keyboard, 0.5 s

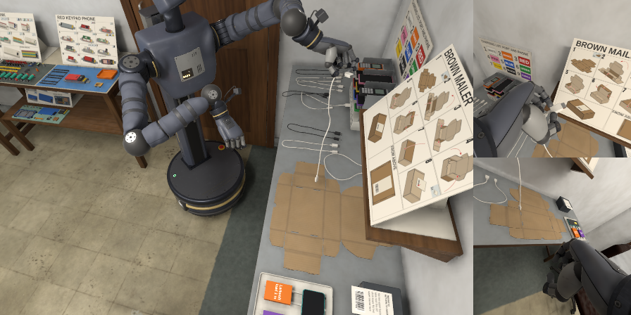R -57 836 746, 0 100 0, 60 0 -80, 12, tips 17 28 106, 17 66 108, 6 44 74, -10 40 66, -22 39 60. L 293 527 727, 30 74 -61, -90 0 -44, 4, tips 19 -33 106, 18 -59 108, 7 -45 62, -10 -44 55, -22 -42 50. Base. Camera 1804, -5 77 63, 100 6 0

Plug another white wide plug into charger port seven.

L> a5 f73 w14 i3 q6 j1 x4 thumb -1 6 4 index -2 -5 4
